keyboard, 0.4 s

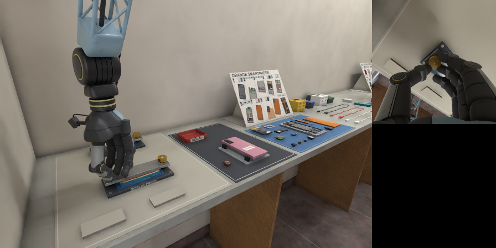R -203 301 471, 0 100 -1, 24 0 97, 10, tips 0 -17 174, 30 17 177, 0 17 177, -30 8 174. Base. Camera 358, 0 33 94, 100 1 0

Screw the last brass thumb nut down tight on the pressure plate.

> a5 s8 e44 x10
